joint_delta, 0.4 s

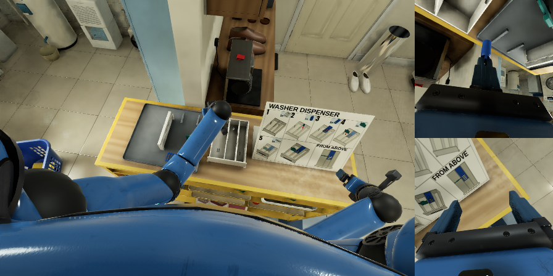R joints 55 -13 121 18 -74 153, 358 -498 190, 56 -28 -78, -46 -89 -2, 94. L joints -25 16 82 -27 -76 52, 607 79 149, 50 25 -83, -44 90 0, 3. Torso joints 845. Base. Head 9 63. Camera 93 10 907, 45 7 -89, 15 -99 0

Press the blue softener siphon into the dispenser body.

L447520451544575404497 B500500500 E500500
